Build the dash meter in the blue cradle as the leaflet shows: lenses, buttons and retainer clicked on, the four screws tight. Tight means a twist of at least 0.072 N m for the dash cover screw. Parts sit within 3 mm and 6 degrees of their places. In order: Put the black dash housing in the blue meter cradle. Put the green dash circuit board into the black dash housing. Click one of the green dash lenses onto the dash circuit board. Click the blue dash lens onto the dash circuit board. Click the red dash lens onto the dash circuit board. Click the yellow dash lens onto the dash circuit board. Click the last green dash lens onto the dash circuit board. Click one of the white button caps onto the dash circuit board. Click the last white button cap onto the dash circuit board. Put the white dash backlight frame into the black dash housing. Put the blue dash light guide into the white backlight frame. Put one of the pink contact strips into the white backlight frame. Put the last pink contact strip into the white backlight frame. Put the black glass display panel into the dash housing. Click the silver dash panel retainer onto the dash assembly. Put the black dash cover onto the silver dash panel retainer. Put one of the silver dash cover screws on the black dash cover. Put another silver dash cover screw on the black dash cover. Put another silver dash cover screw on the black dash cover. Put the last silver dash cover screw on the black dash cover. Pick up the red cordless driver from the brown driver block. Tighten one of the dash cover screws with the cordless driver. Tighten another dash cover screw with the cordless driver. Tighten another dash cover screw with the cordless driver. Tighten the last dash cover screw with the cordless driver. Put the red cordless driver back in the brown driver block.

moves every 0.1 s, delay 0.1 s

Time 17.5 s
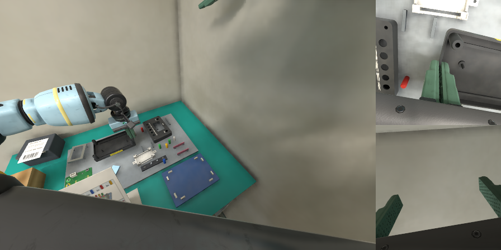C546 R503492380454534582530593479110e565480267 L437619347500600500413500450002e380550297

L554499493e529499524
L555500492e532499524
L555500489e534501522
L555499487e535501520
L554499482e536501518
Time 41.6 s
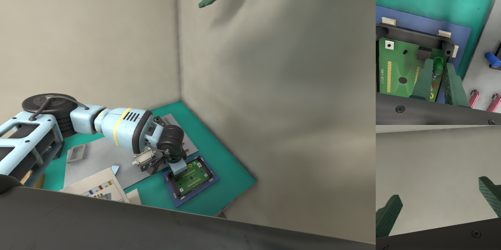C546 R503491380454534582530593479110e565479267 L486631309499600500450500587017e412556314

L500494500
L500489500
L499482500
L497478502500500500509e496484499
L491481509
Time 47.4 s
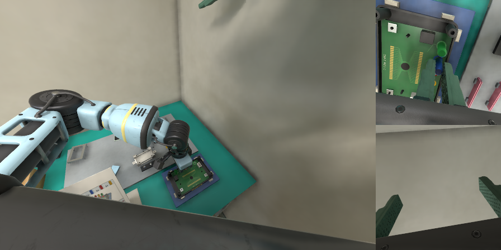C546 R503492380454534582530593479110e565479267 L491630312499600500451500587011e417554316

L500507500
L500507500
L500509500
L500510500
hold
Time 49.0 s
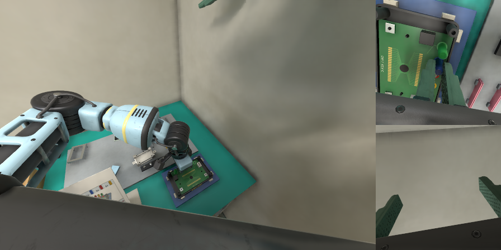C546 R503492380454534582530593479110e565479267 L491630312499600500451500587011e417555316

L500503499
L500503500500500500510
L500502500500500500506
hold
L500500500
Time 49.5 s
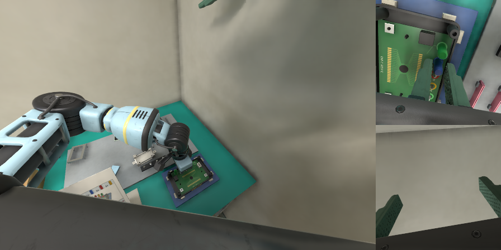C546 R503492380454534582530593479110e565479267 L491632312500600500450500587017e417556316

L500499500
L500494500
L499488500
L498482502
L497479504500499500509
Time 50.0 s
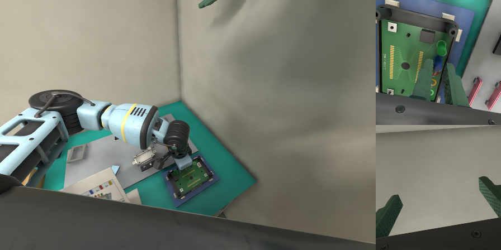C546 R503492380454534582530593479110e565479267 L490627312500600500451500587017e416553316

L494481506500493500500
L491487509500485500500
L486493514500476500500
L483496518500471500500
L480498520500468500500e483497495
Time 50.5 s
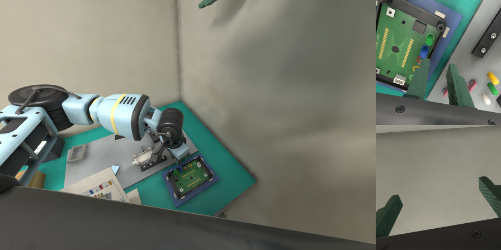C546 R503492380454534582530593479110e565479267 L484620318500600500425500566026e409550314

L479500521500467500500e483497494
L479500522500467500500
L479500522500468500500
L479501522500468500500
L479500522500468500500
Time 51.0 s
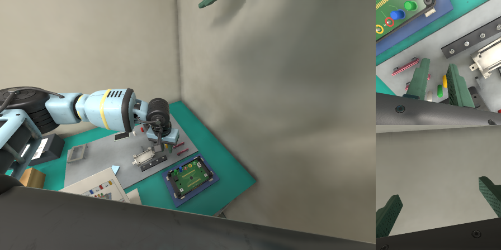C546 R503492380454534582530593479110e565479267 L473620330499600500401500510026e401550311

L479500522500467500500
L479500521500467500500
L479500521500468500500e490498495
L479500522500468500500e491497495
L479500522501468500500
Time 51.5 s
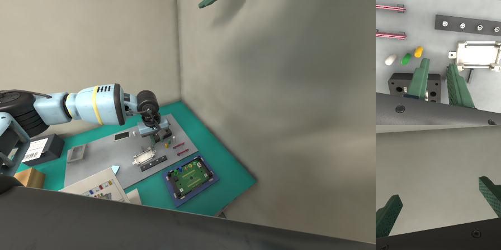C546 R503492380454534582530593479110e565479267 L462620342500600499413499450026e395550308

L479500522501468500500
L479501522500468500500
L479500522500467500500
L479500521500467500500
L478500521500468500500
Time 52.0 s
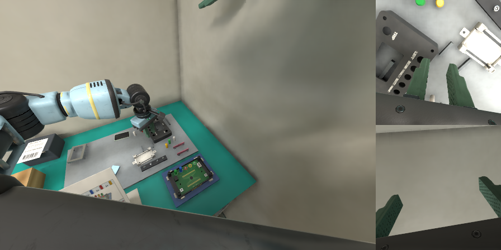C546 R503492380454534582530593479110e565479267 L450620354500600499458499409026e392551306

L479500522500468500500
L480500522500468500500
L480500522501468500500e501497501
L479500521501468500500
L480501520500469500500
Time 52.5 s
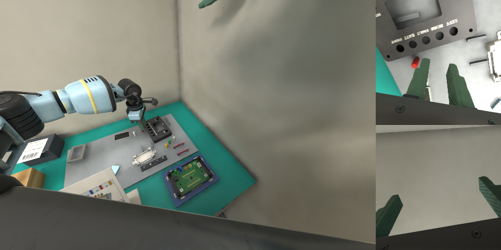C546 R503492380454534582530593479110e565479267 L439620366500600500518500402026e392550306

L483504517500472500500
L488509513500479501500
L492512509500488501500
L495513505501495500500
L498512502
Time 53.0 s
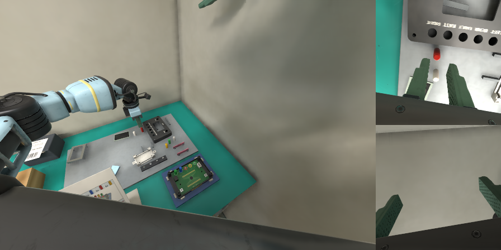C546 R503492380454534582530593479110e565479267 L433625372500600499549499413026e395553307

L499508500
L500503500500500500500
L500500500
hold
L500500500
L501504500
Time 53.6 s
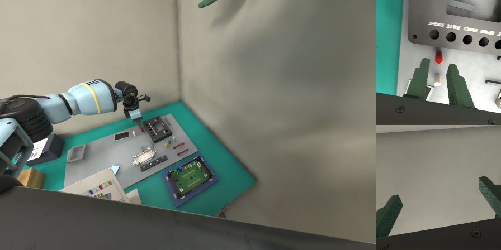C546 R503492380454534582530593479110e565479267 L433627372500600500550500413026e395554307

L502509500
L502513500
L501514501
L501512500
L500508500
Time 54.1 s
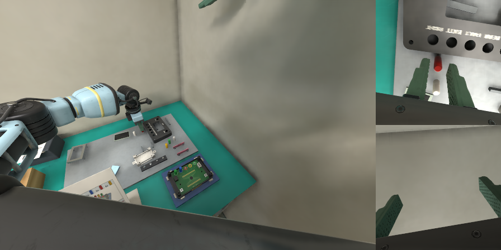C546 R503492380454534582530593479110e565479267 L433633372500600500550500413026e397557308

hold
hold
L500500500500500500474
hold
hold
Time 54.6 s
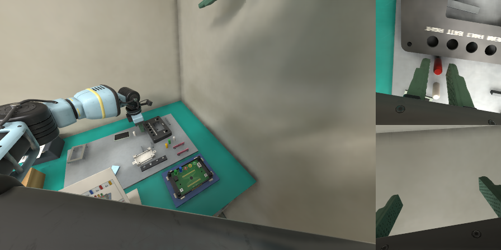C546 R503492380454534582530593479110e565479267 L433634372500600500550500413012e397558308

hold
hold
hold
L500494500
L500487500
L500480500
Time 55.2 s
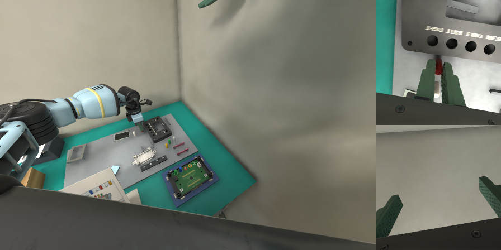C546 R503492380454534582530593479110e565479267 L433631372500600500550500413011e396556308

L500477499
L501475499
L503476497
L508478493
L515482486
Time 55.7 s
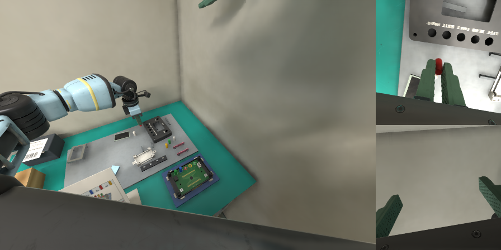C546 R503492380454534582530593479110e565479267 L435619370500600500550500413011e394551307

L526490477
L535496469e499494500
L540499464e502495501
L541500462e505497503
L542500462
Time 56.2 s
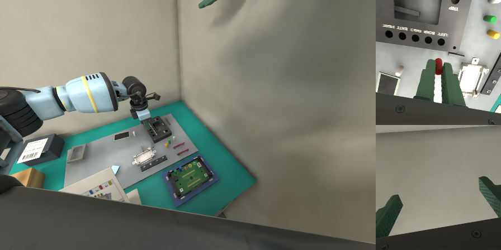C546 R503491380454534582530593479110e565479267 L453616354500600500550500413011e394548307

L542501462
L542500463
L541500462
L541500462
L542500462
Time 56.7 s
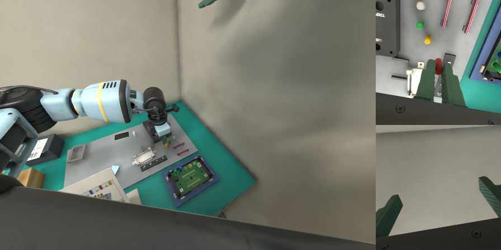C546 R503492380454534582530593479110e565479267 L476616333500600500550500413011e403549312

L541501463e531499511
L539501464
L531505472
L523511479
L514515488
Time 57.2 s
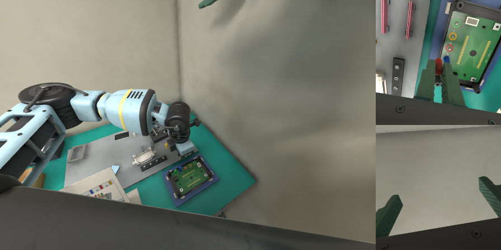C546 R503492380454534582530593479110e565479267 L494618317499600500550500413011e418550316

L507517494
L502517498
L501514499
hold
L500502500
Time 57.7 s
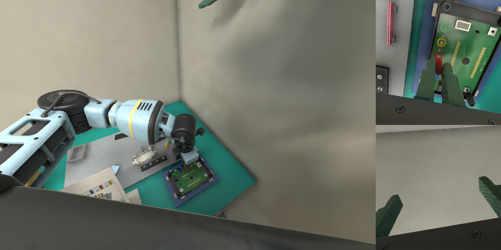C546 R503492380454534582530593479110e565479267 L496626315500600500550500413011e421555317

hold
hold
L499504500
L499507500
L500509500
L500508500
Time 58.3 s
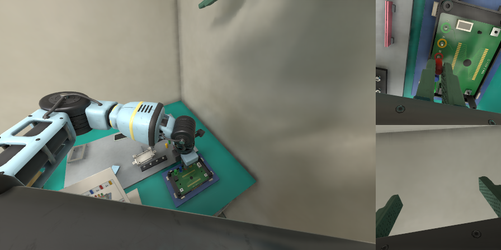C546 R503492380454534582530593479110e565479267 L496628315500600500550500413011e421556316

L500508500
L500508500
L500508500
L500507500
L500509500
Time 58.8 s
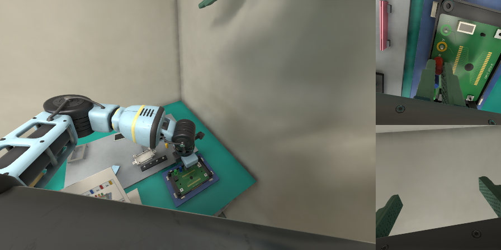C546 R503492380454534582530593479110e565480267 L496631315500600500550500413011e421558317

L500510500
L500510500
L500509500
L499506500
L499503500
L499500500500500501500
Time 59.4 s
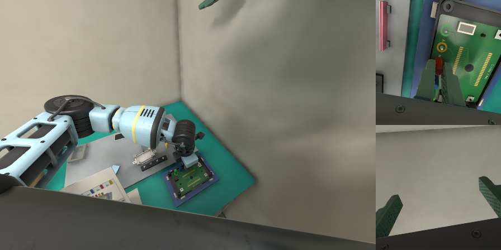C546 R503492380454534582530593478110e565480267 L496631315500600500550500413011e421558316

L500497500
hold
L500498500
hold
hold
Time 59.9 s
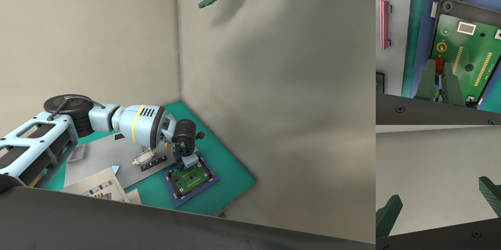C546 R503492380454534582530593479110e565479267 L496630315499600500550501413011e421558316

L500502500
L500503500500500500510
L500503500500500500507
hold
hold
L500499500
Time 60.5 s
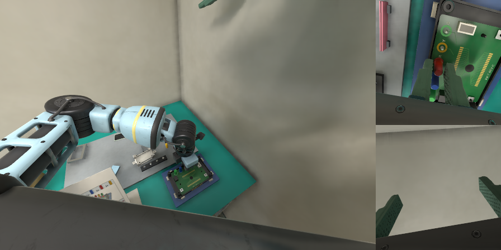C546 R503492380454534582530593479110e565479267 L496631315499600500550501413018e421558316

L500494500
L499487500
L498480502
L495477506500500500508e493484501
L488481515e487485499
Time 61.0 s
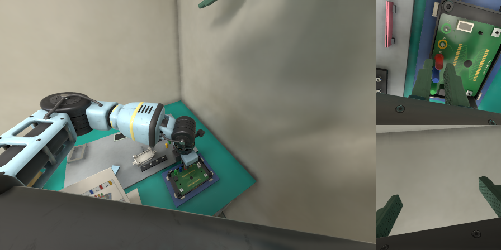C546 R503492380454534582530593479110e565479267 L495625316499600500550501413018e420553317

L480488524e480490496
L472493534
L466498540
L464500542
L467502539
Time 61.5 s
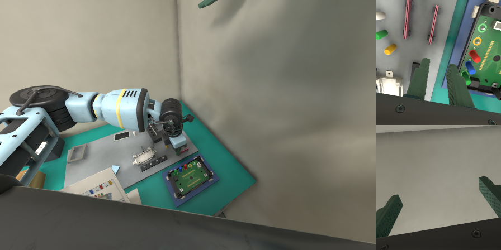C546 R503492380454534582530593479110e565479267 L481620332499600500550500413026e407550313

L475508531500499500500
L483513521
L491515511500500500500
L496514505
L499509501
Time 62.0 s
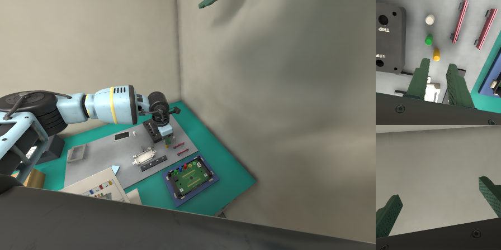C546 R503492380454534582530593479110e565479267 L471625344500600499550500413026e404554312

hold
hold
L501504500
L501510500
L501514500
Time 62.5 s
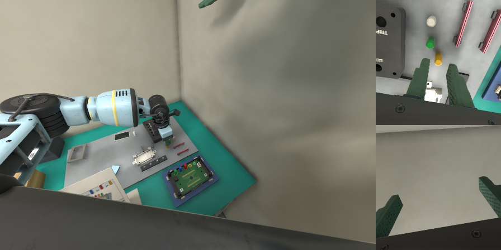C546 R503492380454534582530593479110e565479267 L472629344500600500550500413026e405555312

L500514500
L500511500
L500507500
L500504500
hold
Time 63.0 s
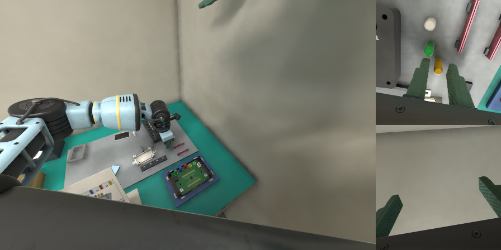C546 R503492380454534582530593479110e565479267 L472634344500600500550500413026e405558312

hold
L500500500500500500474
hold
hold
hold
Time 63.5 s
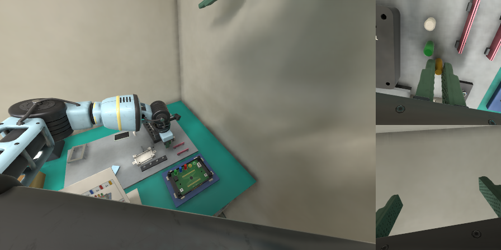C546 R503492380454534582530593479110e565479267 L472634344500600500550500413011e405558312

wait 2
L500494500
L500488500
L500482500
L501479499e499486501
L501477499
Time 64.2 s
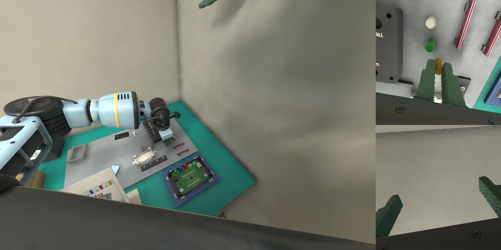C546 R503492380454534582530593479110e565479267 L472628344500600500550500413011e404554312

L502476499
L505479495
L510481491
L519487482
L528493475
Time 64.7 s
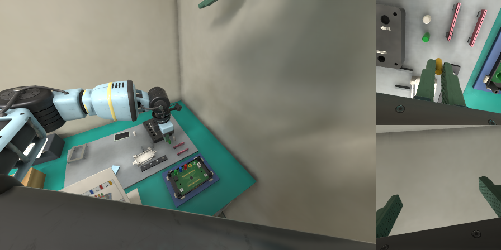C546 R503492380454534582530593479110e565479267 L475617341500600500550500414011e406549313

L535498469
L538500467
L537501466
L535502468
L526506476e524501505
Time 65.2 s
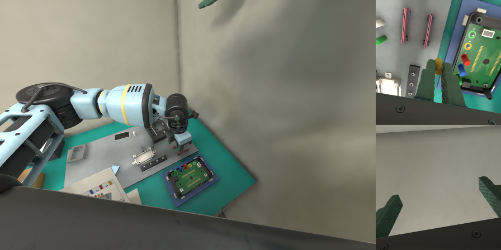C546 R503492380454534582530593479110e565479267 L494616324499600500550500413011e420550317

L518511484
L510515492
L505517496
L502516498
L500513499
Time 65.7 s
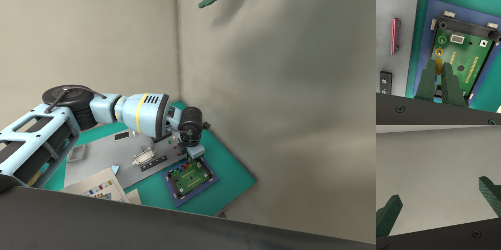C546 R503492380454534582530593479110e565479267 L501623318499600500550500413011e426553317

hold
L500502500
hold
hold
L500503500
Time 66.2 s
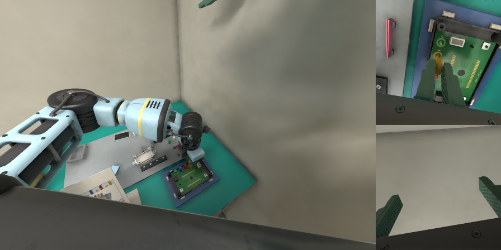C546 R503492380454534582530593479110e565479267 L501625318500600500550500413011e426554317

L499507501
L499509501
L500509501
L501508500
L500508499
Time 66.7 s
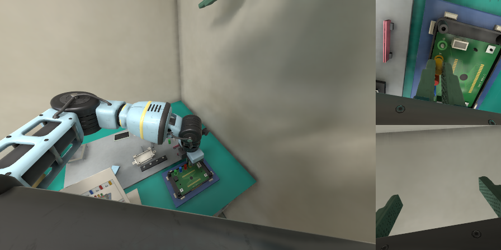C546 R503492380454534582530593479110e565479267 L501630318500600500550500413011e426557317

L500507500500500501500
L500507500
L499508500
L499509500
L499509500
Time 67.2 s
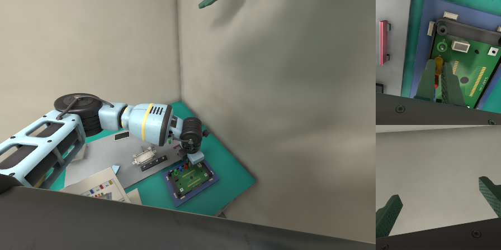C546 R503492380454534582530593479110e565480267 L501631318499600500550500413011e427558317

hold
L499506500
L499503500
L499500500
L499497500
L499496500
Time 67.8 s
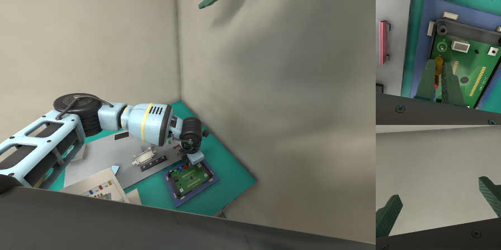C546 R503492380454534582530593478110e565479267 L501631317499600500550500413011e426557317

hold
hold
L500500500
hold
L500501500
L500503500
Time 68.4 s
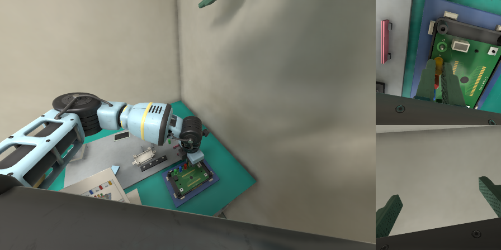C546 R503492380454534582530593479110e565479267 L501630318499600500550500413011e427557317

L500504500
L500503500500500500510
L500502500500500500507
hold
hold
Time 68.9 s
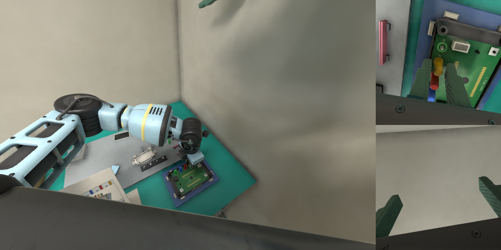C546 R503492380454534582530593479110e565479267 L501632318499600500550500413021e427558317

L500499500
L500494500
L500489500
L499482501
L497478504500500500508
L492479510
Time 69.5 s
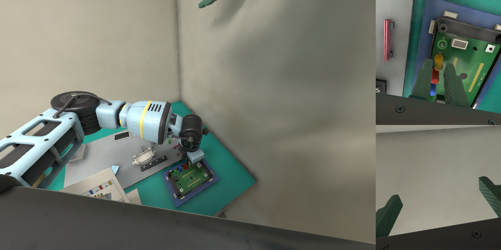C546 R503492380454534582530593479110e565479267 L501626318499600500550500413018e425554317

L486485517
L478491528
L471496536
L468500539
L467501540e480496495
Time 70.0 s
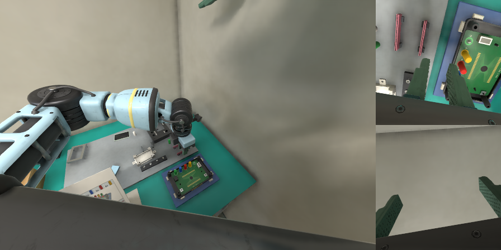C546 R503492380454534582530593479110e565479267 L490620332499600500550500413026e415551316

L469501538
L472502535
L479508527
L486514517500499500500
L493515508
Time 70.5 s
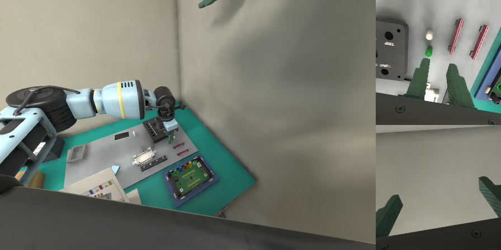C546 R503492380454534582530593479110e565479267 L476622350499600499550500414026e410552314

L497512504
L500507501
hold
hold
hold
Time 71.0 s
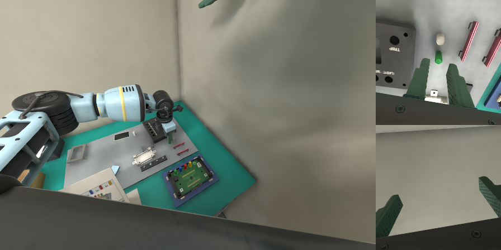C546 R503492380454534582530593479110e565479267 L474627351499600499551500414026e410554314

L500505500500500499500
L501510500
L500514500
L501514501501501500500
L500511500
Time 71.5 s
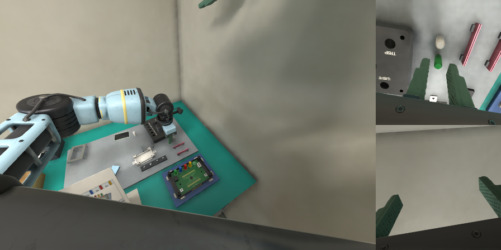C546 R503492380454534582530593479110e565479267 L474632351500600500550500414026e410557314

L500507499500500500500
L500504500
hold
hold
L500500500500500500474
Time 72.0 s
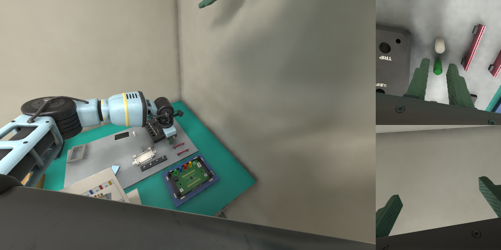C546 R503492380454534582530593479110e565479267 L475634351500600500550500414026e411558314

hold
hold
hold
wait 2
L500494500
L500487500
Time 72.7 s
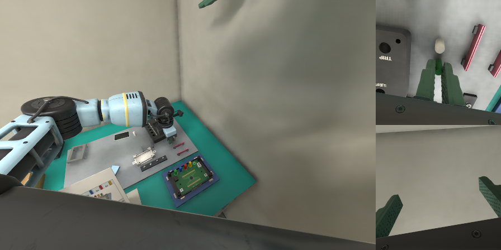C546 R503492380454534582530593479110e565479267 L474634351500600500550500414011e410557314

L500481500
L500478499
L501476499
L502475499
L506478494
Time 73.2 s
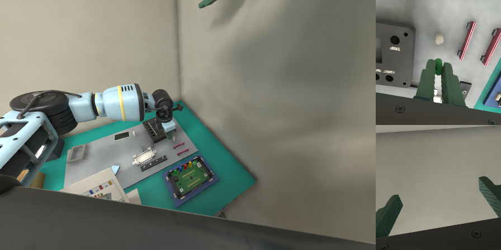C546 R503492380454534582530593479110e565479267 L475622351500600500550500414011e409552314

L512482489
L522489479e510491503
L531494471
L537498465
L539501462
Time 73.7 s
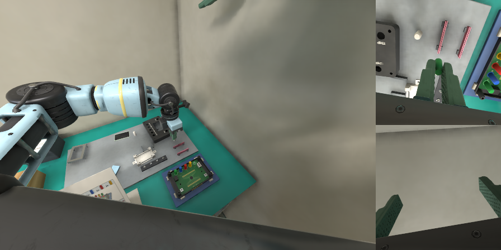C546 R503492380454534582530593479110e565480267 L486616341500600500550500414011e415548316

L538501463
L536501466
L529505473
L520511481
L512516489
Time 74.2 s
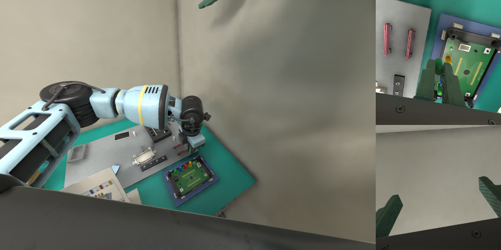C546 R503492380454534582530593479110e565479267 L504617323499600500550500414011e429551318

L506517494
L502516498
L501513499
L500508500
hold
